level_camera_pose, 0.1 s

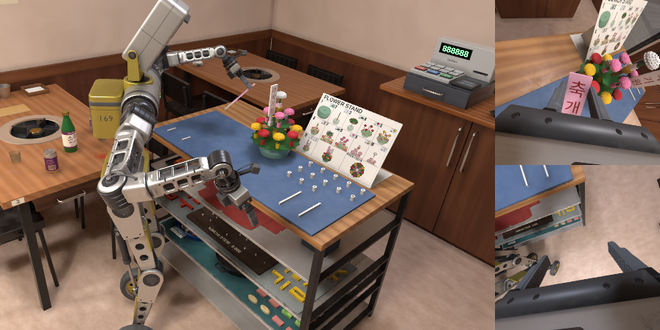R 41 782 1056, 34 91 26, 60 0 -80, 110. L 61 737 1998, 70 69 -21, 2 -32 -95, 39. Base. Camera 1000, 4 51 86, 100 -7 0
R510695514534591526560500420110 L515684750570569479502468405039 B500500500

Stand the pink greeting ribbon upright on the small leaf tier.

L523676744576559472489468406029
